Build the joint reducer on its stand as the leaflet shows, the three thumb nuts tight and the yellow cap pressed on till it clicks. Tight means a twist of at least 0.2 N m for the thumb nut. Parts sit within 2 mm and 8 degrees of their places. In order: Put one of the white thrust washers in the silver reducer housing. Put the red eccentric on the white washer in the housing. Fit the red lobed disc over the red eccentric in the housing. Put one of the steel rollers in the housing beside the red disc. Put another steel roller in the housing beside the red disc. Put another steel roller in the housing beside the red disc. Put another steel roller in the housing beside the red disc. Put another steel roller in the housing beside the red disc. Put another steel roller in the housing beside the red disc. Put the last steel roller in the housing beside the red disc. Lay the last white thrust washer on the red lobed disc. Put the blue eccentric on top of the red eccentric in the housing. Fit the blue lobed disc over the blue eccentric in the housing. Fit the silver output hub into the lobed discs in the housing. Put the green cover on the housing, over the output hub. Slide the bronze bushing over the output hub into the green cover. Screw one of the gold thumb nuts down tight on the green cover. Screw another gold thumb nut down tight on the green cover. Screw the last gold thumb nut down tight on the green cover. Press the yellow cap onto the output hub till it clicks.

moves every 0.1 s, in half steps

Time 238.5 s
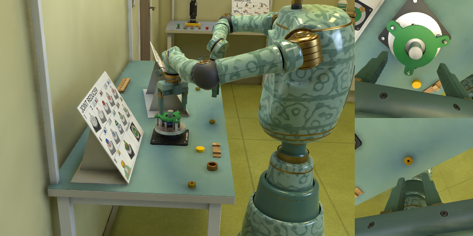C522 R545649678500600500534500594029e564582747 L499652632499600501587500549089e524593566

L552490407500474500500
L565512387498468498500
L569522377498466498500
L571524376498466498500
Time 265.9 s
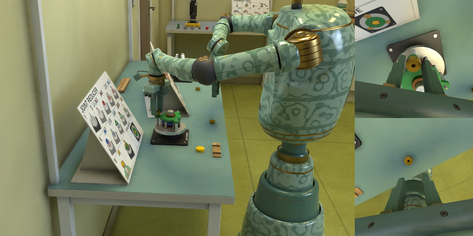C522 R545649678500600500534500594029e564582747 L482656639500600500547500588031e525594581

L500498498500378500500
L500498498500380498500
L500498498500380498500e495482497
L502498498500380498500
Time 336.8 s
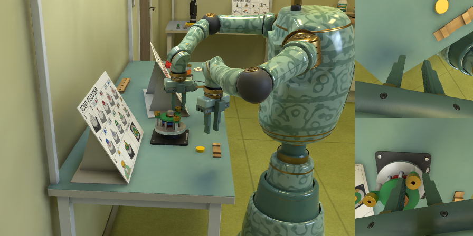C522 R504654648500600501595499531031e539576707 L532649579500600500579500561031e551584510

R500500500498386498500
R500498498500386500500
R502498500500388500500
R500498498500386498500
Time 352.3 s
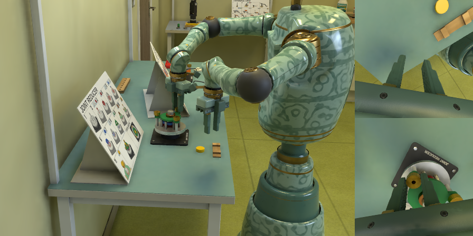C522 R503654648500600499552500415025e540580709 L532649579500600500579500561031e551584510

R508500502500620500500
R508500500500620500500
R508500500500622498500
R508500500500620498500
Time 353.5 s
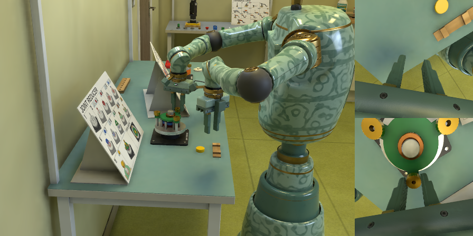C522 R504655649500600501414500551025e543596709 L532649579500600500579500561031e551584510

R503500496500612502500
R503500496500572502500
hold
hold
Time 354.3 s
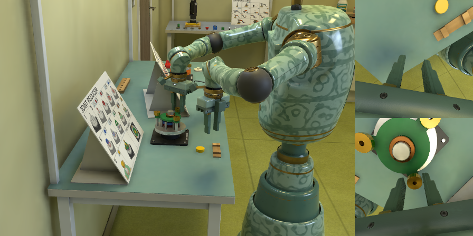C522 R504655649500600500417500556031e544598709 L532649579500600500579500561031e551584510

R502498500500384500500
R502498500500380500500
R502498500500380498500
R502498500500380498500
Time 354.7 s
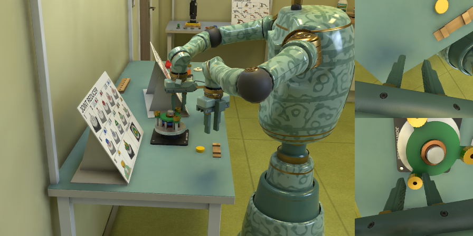C522 R504655649500600500404500471031e542592710 L532649579500600500579500561031e551584510

R500500500498380498500
R502500500498382498500
R502498500498378500500
R502498500500380500500
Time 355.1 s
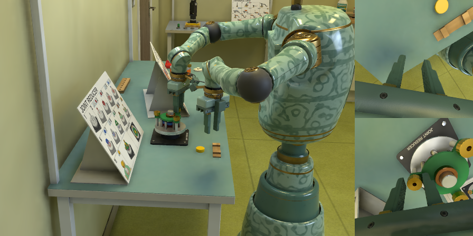C522 R504655649500600499462499408031e541586710 L532649579500600500579500561031e551584510

R500498502500380500500
R500498500500380498500
R500498500498382498500
R500498500498382498500
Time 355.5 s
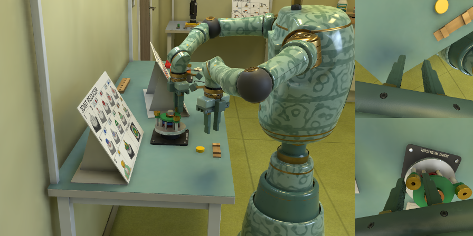C522 R504655649500600499547499412031e540581709 L532649579500600500579500561031e551584510

R500500502500380500500
R500498500500380500500
R502498500498380498500e498492498
R500498500498378498500
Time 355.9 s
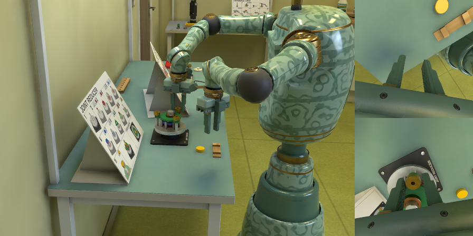C522 R504655649501600500598499481031e540577708 L532649579500600500579500561031e551584510

R500500500498378500500
R500498498500380500500
R500498500500382498500
R500498500500380498500
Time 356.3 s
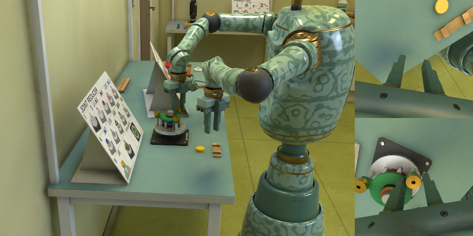C522 R504655648501600500577499564031e539574706 L532649579500600500579500561031e551584510

R500500500500388498500
R502500500500430500500
R502500498500472500500
R500498500
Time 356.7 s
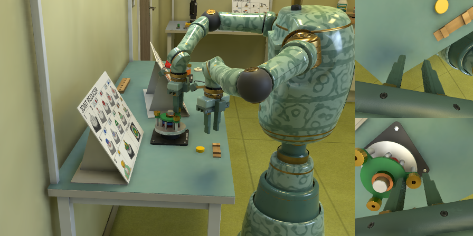C522 R504655648500600501542499591031e539573705 L532649579500600500579500561031e551584510

R500498500
R500498500500508500469
R502500500500540500500
R502500500500576500500
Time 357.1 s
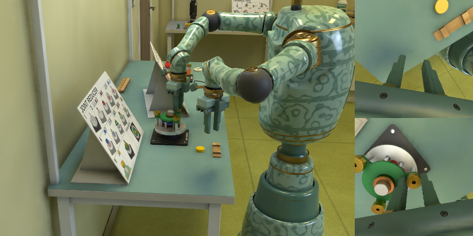C522 R504655648501600501560499580025e539573705 L532649579500600500579500561031e551584510

R502500502500598502500
R502500502500604502500
R502500502500608502500
R502500502500608500500
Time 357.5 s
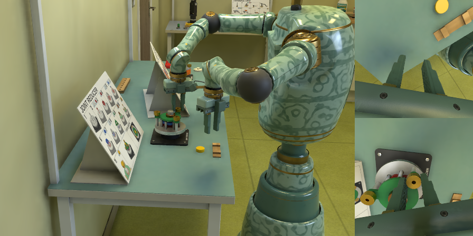C522 R504655648501600500599499517025e539575706 L532649579500600500579500561031e551584509

R504500503500610500500
R504500503500610500500
R504500503502610500500
R504500503502610500500
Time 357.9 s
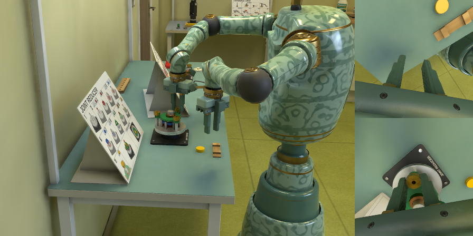C522 R503655648501600499580499440025e540578708 L532649579500600500579500561031e551584509

R505500503502610500500
R506500501502610502500e504524509
R506500501502608500500
R504500501500608500500
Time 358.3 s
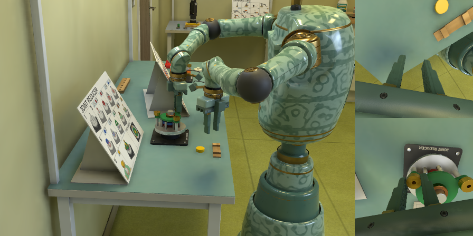C522 R504655649500600499513500401025e540582709 L532649579500600500579500561031e551584510

R504500501500610500500
R504500501500610500500
R504500499500610500500
R504500499500600500500
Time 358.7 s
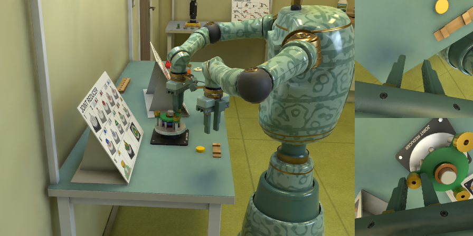C522 R503655649500600500438499422025e541587710 L532649579500600500579500561031e551584510

R504500499500564500500
R504500499500524500500
hold
hold
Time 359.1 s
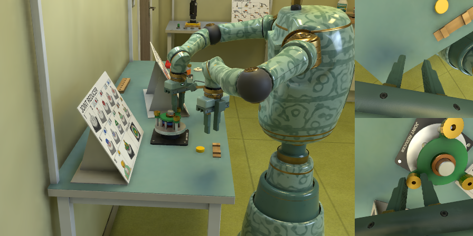C522 R503655649499600500424499435025e541588710 L532649579500600500579500561031e551584510

R504500499500520500500
R504500499500540500500
R504500499500546500500
R502500498500544500500
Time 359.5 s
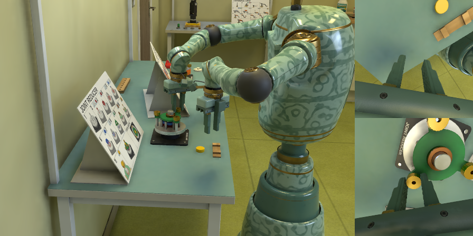C522 R503655649499600500409499458025e542589710 L532649579500600500579500561031e551584510

R502500498500528500500
hold
R502500498500502500500
hold
hold
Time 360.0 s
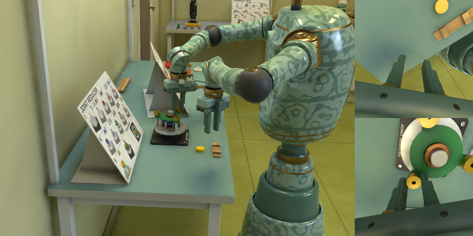C522 R503655649499600500406500466025e542590710 L532649579500600500579500561031e551584510

R502500498500518500500
R502500498500534500500
R502500498500542500500
R502500498500540500500
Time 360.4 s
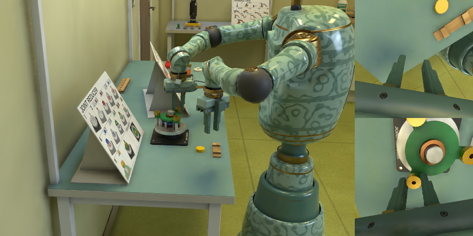C522 R504655649499600500401500485025e542591710 L532649579500600500579500561031e551584510

R502500498498526500500
hold
hold
R502500500500512500500
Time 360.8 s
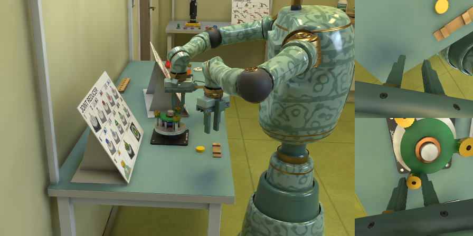C522 R504655649500600500400500496025e542592710 L532649579500600500579500561031e551584509

R502500500500524500500
R502500500500528500500
R502500500500526500500
R502500500500518500500
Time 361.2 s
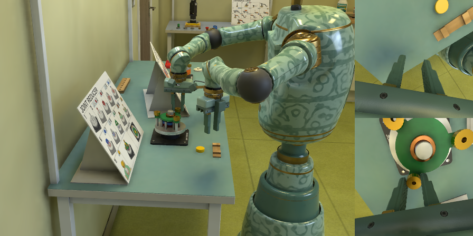C522 R503655649500600500401500513025e542593710 L532649579500600500579500561031e551584509

hold
hold
R502500500500502500510
R502500500500502500506
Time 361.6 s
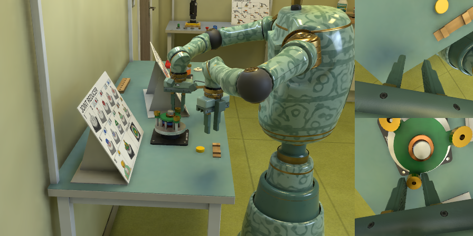C522 R504655649500600500401500516035e543594710 L532649579500600500579500561031e551584510

hold
hold
hold
hold
R502478500500498500500 L497512516500498500516
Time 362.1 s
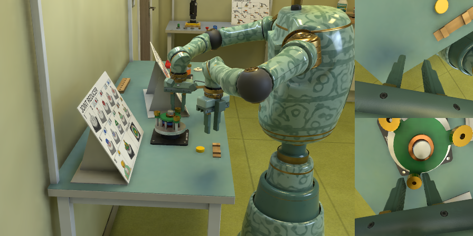C522 R504655649500600500401500517031e543594710 L532649579500600500579500561031e551584510

R504458503500494500500 L493526535500494500500
R509458508500478500500 L488544559500488500500
R518470512500460498500 L484558576500486500500
R526484520500436498500 L482566584500484500500
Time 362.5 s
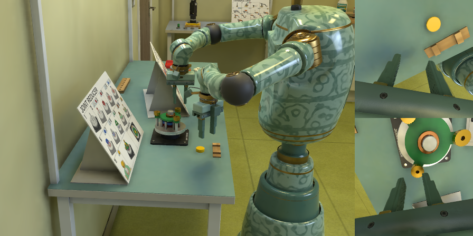C522 R506647650500600500400500495031e542588713 L529659592500600500574500567047e541590520

R535494526500418498500 L483568582502484500500
R541498529500404498500 L485562570502488500500
R543498529500400498500 L491552553502490502500
R543500527498400498500 L495538534502494502500
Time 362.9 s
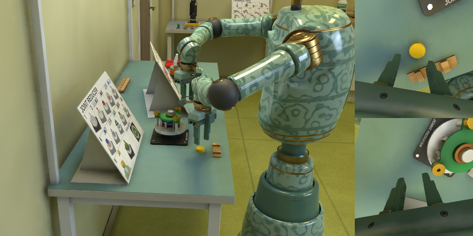C522 R514647657500600500427500432031e545583721 L526672605500600500568500574047e534599535

R543500527498400498500 L496526518
R545500530500400498500 L499512506
R544500532500398498500 L500502502500498500500
R543500529498400498500
